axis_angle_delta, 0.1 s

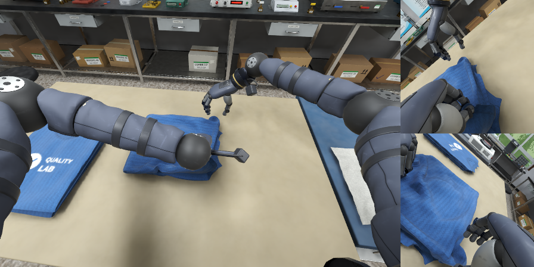R 636 -136 83, 1 3 -100, 23 97 4, 48, tips 15 16 125, 21 78 126, 4 78 126, -13 79 122, -28 80 109. L 435 -59 66, 2 0 -100, -97 23 -2, 0, tips 22 -55 118, 19 -64 127, 5 -46 121, -12 -51 121, -27 -53 109. Base. Head -7 49. Camera 128 -10 546, 66 -8 -75, -12 -99 0

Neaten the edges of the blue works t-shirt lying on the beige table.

right position: 0.0 0.0 0.0; gripper: 4.8; thumb: 0.0 0.0 0.0; index: 0.0 0.0 0.0; middle: 0.0 0.1 0.0; ring: 0.0 0.0 0.0; little: 0.0 0.0 0.0
left position: 0.7 -0.2 -0.2; rotation: 0.13 0.99 0.00 0.5; thumb: -0.1 -2.2 -1.5; index: 0.1 2.9 -1.2; middle: 0.0 0.0 -0.1; ring: 0.0 0.0 0.0; little: 0.0 0.0 0.0
base: 0.0 0.0 0.0
head: 0.1 0.0
